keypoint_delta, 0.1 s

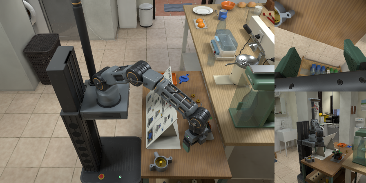R 237 911 590, 1 100 0, 85 -1 53, 88. Base. Camera 1964, -3 69 73, 100 4 0

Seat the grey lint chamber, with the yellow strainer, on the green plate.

R445531489486500530512500470 B500500500
